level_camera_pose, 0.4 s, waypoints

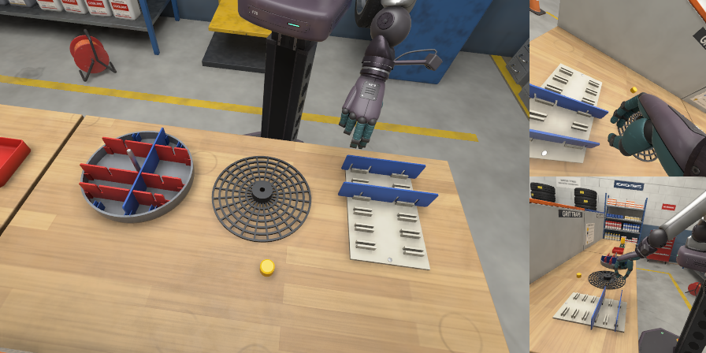R 249 484 461, 3 100 -6, -37 -5 -93, 17, tips 15 31 124, 24 63 126, 7 62 126, -10 40 66, -21 39 60. Base. Camera 630, 4 82 58, 100 -5 0
R562621365503600494463495407017t500500500i500500500m500500500r500500500l500500500 B500500500

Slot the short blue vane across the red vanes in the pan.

R585628366499600495486495401017
